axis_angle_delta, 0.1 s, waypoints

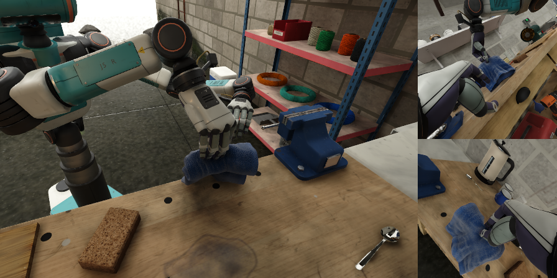R 736 -1 282, 2 5 -100, 96 -29 1, 3, tips 18 40 122, 16 59 122, 3 55 125, -13 49 120, -28 52 107. L 681 170 199, 24 -66 -71, -26 66 -70, 46, tips 15 -17 122, 21 -78 123, 4 -78 123, -13 -78 120, -28 -80 107. Camera 914 -318 566, -44 69 -58, 84 55 2

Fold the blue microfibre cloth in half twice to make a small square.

right position: -0.7 0.1 0.9; rotation: 0.12 0.40 0.91 1.6; gripper: 0.0; thumb: 0.4 3.9 -2.6; index: 0.3 -2.0 -0.7; middle: 0.2 -1.7 -0.9; ring: 0.0 0.1 0.0; little: 0.0 0.1 0.0
left position: -0.1 0.0 0.0; rotation: 0.37 -0.75 -0.54 0.8; gripper: 4.6; thumb: 0.0 0.1 0.0; index: 0.0 0.0 0.0; middle: 0.0 0.0 0.0; ring: 0.0 0.0 0.0; little: 0.0 0.1 0.0
